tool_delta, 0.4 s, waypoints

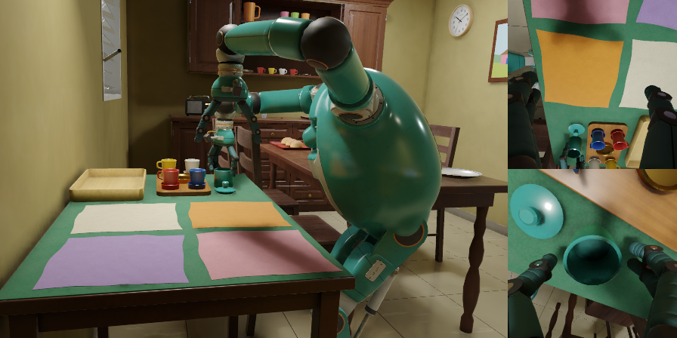R -100 263 1458, -1 100 1, -69 -1 72, 88, tips 0 -53 145, 12 52 147, -12 52 147. L -60 103 1043, 0 100 0, -97 0 -23, 126, tips 0 75 145, 12 -74 147, -12 -74 147. Base. Camera 1105, 1 17 98, 100 -4 0

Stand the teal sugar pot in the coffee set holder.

R500500512500500500501t500500500i500500500m500501500 L500500500 B500500500
